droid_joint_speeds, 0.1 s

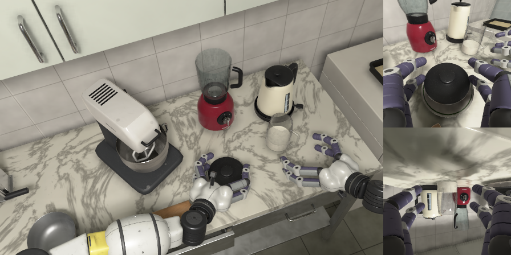R joints 78 55 -84 122 -151 44 151, 820 -183 975, 79 45 -42, -50 87 -1, 147, tips 29 -86 235, 29 86 235, -29 86 235, -29 -86 235. L joints 102 47 -112 127 -163 48 0, 789 124 989, 81 -43 -41, -47 -88 0, 121, tips 29 73 234, 29 -73 234, -29 -82 234, -29 82 234. Torso joints 571. Camera 116 209 2230, 58 2 -81, -8 -99 -9

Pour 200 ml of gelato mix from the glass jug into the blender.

[-0.11, -0.12, 0.14, -0.13, 0.04, 0.02, -0.12, 0.30, 0.000, 0.030, 0.000, 0.000, -0.020, 0.000, 0.000, -0.025, 0.000, 0.000, 0.031, 0.000, -0.06, -0.01, 0.00, -0.01, -0.06, 0.01, 0.02, 0.34, 0.000, 0.034, 0.000, 0.000, -0.033, 0.000, 0.000, -0.030, 0.015, 0.000, 0.030, 0.015, 0.001]
